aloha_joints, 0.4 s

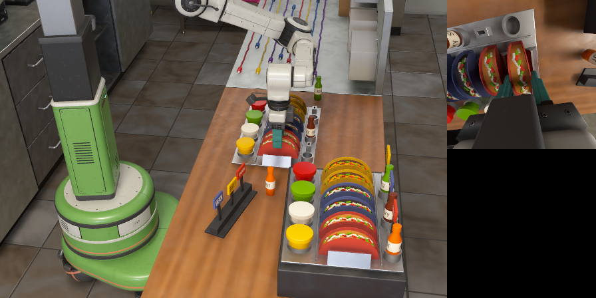R joints -7 67 92 106 -67 -95 -86, 592 -318 899, 0 0 -100, -22 -98 0, 37. Torso joints 460. Base. Camera 440 -1820 1917, -1 82 -57, 100 -2 -4
[-0.116, 1.163, 1.607, 1.854, -1.165, -1.649, -1.509, 0.40, 0.460, 0.000, 0.000, 0.000]

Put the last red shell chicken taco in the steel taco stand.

[-0.122, 1.153, 1.612, 1.845, -1.162, -1.640, -1.496, 0.39, 0.460, 0.000, 0.000, 0.000]
